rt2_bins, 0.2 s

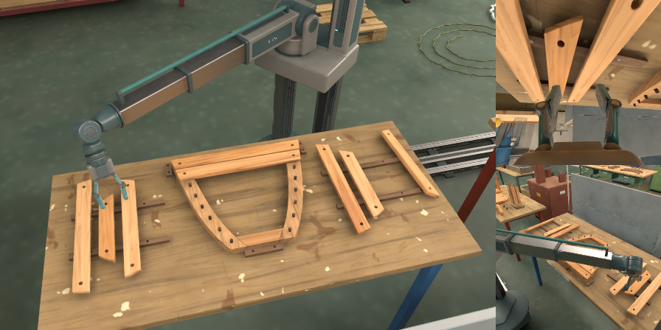R 1024 -38 87, 21 46 -86, -91 41 0, 60. Base. Camera 1467 807 1156, -55 -41 -73, -59 81 0

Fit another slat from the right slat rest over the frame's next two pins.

0 162 113 125 130 127 101 95 128 128 128
